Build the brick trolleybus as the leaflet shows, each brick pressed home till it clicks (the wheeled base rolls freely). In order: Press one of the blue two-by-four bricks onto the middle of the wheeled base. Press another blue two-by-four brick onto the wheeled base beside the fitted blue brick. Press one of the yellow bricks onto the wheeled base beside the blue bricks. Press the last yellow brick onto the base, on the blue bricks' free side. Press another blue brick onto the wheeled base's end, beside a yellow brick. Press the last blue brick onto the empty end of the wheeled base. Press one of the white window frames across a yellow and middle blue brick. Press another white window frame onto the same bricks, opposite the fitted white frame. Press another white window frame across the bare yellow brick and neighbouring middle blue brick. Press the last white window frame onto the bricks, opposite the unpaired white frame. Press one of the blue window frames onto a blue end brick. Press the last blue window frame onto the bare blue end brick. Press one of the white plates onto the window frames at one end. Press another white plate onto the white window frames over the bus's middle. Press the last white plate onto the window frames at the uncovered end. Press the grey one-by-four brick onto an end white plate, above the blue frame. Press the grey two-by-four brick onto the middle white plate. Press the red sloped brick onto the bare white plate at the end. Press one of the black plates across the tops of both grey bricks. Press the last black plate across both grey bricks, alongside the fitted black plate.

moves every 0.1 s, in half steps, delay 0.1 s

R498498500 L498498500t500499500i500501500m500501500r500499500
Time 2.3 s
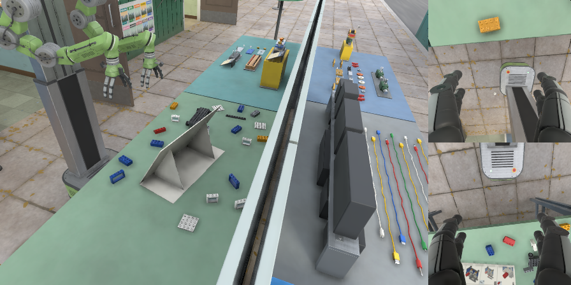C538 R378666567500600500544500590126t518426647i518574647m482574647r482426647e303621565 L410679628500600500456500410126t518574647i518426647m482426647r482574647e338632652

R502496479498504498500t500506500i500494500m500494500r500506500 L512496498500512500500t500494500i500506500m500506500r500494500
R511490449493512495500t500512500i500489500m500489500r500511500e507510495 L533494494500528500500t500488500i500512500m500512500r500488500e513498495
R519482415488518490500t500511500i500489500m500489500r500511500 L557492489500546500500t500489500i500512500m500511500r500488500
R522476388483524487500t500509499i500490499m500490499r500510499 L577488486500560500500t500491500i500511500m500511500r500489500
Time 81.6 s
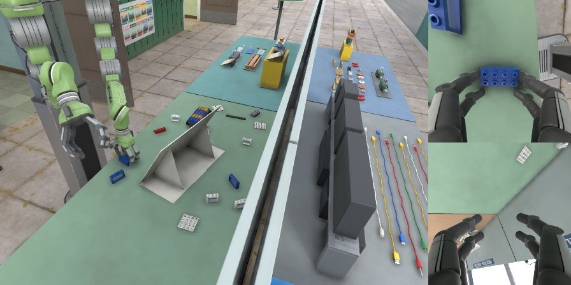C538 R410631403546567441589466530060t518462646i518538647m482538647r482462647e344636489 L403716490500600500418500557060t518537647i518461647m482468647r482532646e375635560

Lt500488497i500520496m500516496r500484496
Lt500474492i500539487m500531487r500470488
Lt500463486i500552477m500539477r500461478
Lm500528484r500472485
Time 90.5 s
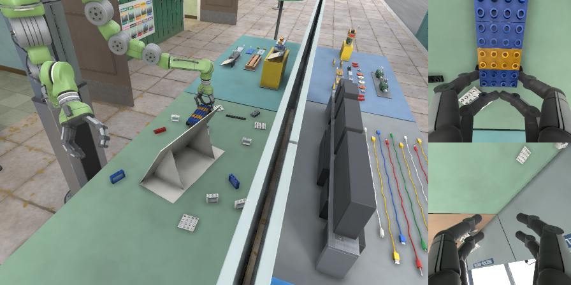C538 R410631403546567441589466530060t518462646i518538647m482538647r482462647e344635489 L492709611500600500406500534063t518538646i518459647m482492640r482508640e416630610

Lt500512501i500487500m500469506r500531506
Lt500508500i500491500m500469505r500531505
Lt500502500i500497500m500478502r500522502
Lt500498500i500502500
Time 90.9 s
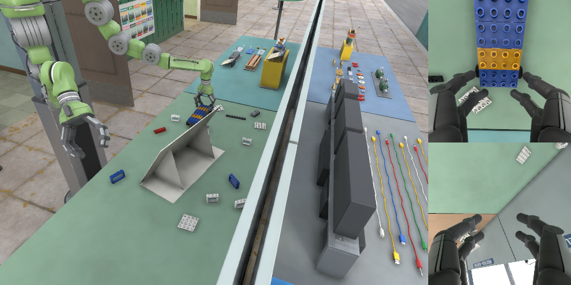C538 R410631403546567441589466530060t518462646i518538647m482538647r482462647e344635489 L492709611500600500406500534084t518549647i518449647m482467646r482533646e416630610

Lt500497500i500504500m500495500r500505500
L498470500i500505500m500497500r500503500
L498426500e496488499
L498426500e498488500
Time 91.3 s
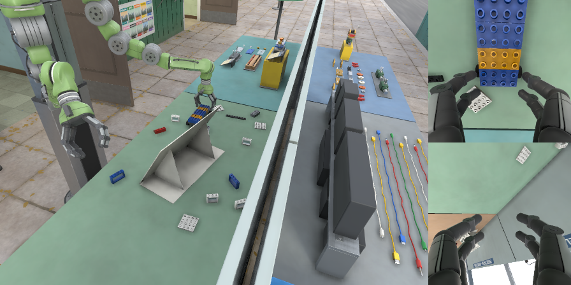C538 R410631403546567441589466530060t518462646i518538647m482538647r482462647e344635489 L492707611500600500406500534078t518546647i518452647m482456646r482544646e416630610

L496462501
hold
hold
hold
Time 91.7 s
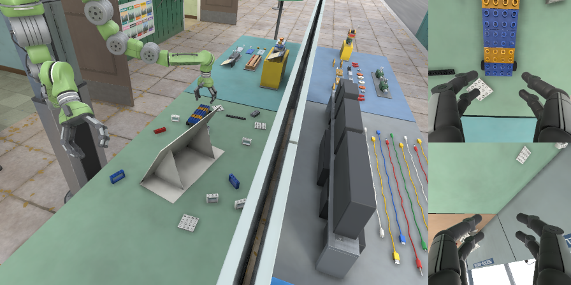C538 R410631403546567441589466530060t518462646i518538647m482538647r482462647e343635489 L492697611500600500406500534076t518546647i518454647m482455646r482545646e415629610

hold
hold
L496498499
hold
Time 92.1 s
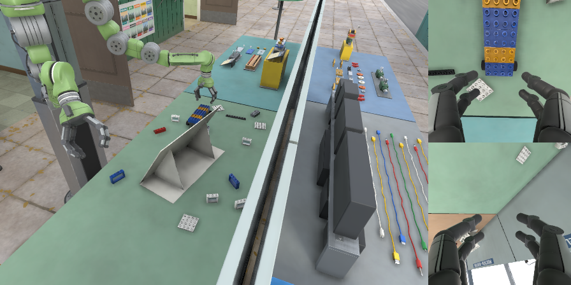C538 R410631403546567441589466530060t518462646i518538647m482538647r482462647e343635489 L492697611500600500406500534076t518546647i518454647m482455646r482545646e415629610

hold
hold
hold
B505499497
B513497492
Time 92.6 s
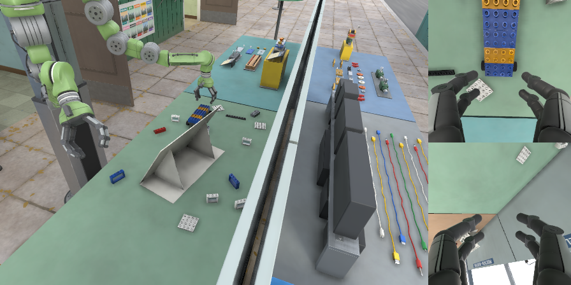C538 R410631403546567441589466530060t518462646i518538647m482538647r482462647e343635489 L492697611500600500406500534076t518546647i518454647m482455646r482545646e415629609

B522495487
B530493482
B537491478
B543489474
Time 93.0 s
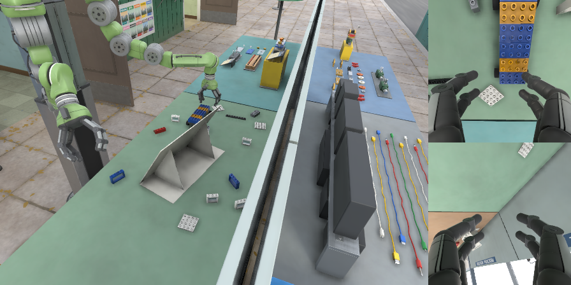C538 R411631394543567439590466526060t518462646i518538647m482538647r482462647e350635480 L503697598500600500407500538076t518546647i518454647m482455646r482545646e428629597

B547488472
B549487470
B550487469
B550487469
